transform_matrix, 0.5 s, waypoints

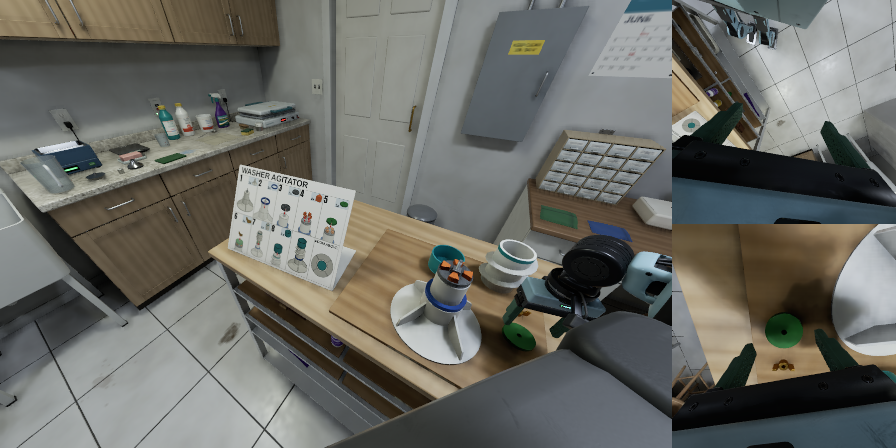R 237 -524 78, 0 0 -100, 58 81 0, 82. L 227 286 424, 0 0 -100, 0 100 0, 110. Base. Head -17 37. Camera 115 -26 562, 76 -24 -60, -30 -96 0
right matrix: -0.812 0.584 0.001 0.237 0.584 0.812 -0.003 -0.524 -0.003 -0.002 -1.000 0.078; gripper: 0.082
left matrix: -1.000 0.000 -0.002 0.227 0.000 1.000 -0.003 0.286 0.002 -0.003 -1.000 0.424; gripper: 0.110
base: 0.000 0.000 0.000
head: -0.301 0.649

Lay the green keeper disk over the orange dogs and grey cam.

right matrix: -0.811 0.585 0.003 0.241 0.585 0.811 -0.004 -0.528 -0.005 -0.001 -1.000 0.025
